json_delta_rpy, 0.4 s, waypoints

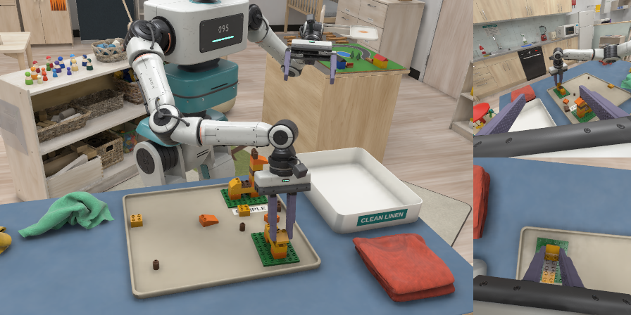R 617 -295 79, 17 -12 -98, -60 -80 0, 31. L 417 96 349, 49 -80 -34, -85 -52 -1, 128. Base. Camera 1082 -1072 783, -55 69 -48, 77 64 4

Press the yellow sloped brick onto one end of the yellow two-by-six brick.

{"right": {"position": {"x": -2.3, "y": 1.7, "z": -7.5}, "rotation": {"roll": 0.0, "pitch": -0.1, "yaw": 0.0}, "grip": 0.00}, "left": {"position": {"x": -0.1, "y": 0.0, "z": 0.1}}}
